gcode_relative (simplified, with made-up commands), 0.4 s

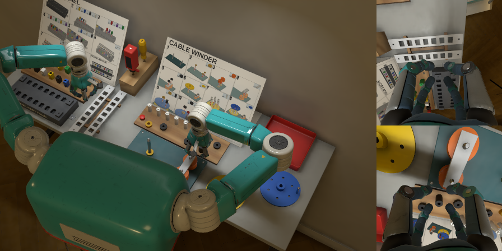R 392 -137 98, -1 0 -100, 61 79 0, 39, tips 0 -26 123, 26 0 123, 0 26 123, -26 0 123. L 410 325 185, -1 0 -100, -84 -54 1, 28, tips 0 21 123, 21 0 123, 0 -21 123, -21 0 123. Base. Camera -544 -460 1675, 53 21 -82, 37 -93 1

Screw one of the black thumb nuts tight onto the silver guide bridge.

T1 G91 G1 X72.6 Y-34.6 Z-32.5 A-0.1 B0.1 C19.9 S39.2
T1 M100 (thumb) 0.0 -0.8 1.0
T1 M100 (index) 1.5 0.0 1.0
T1 M100 (middle) 0.0 1.7 1.0
T1 M100 (ring) -0.9 0.0 0.9
T2 G91 G1 X0.0 Y0.0 Z0.0 A0.0 B0.0 C0.0 S28.3
